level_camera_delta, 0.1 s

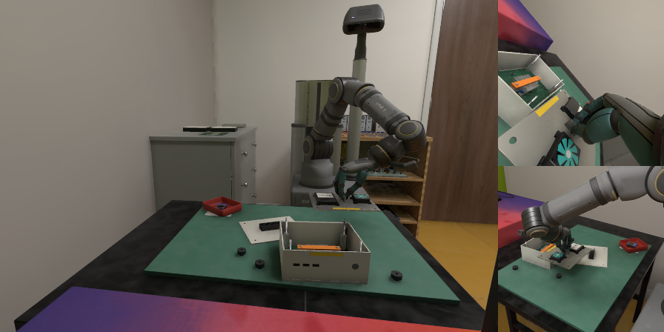R 251 222 670, -25 97 5, -96 -25 10, 0, tips 13 36 103, 20 45 105, 5 45 105. Base. Camera 1010, 0 21 98, 100 0 0

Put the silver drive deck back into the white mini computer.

R466493452501497501500t508542466i494475485m497475481 B500500500
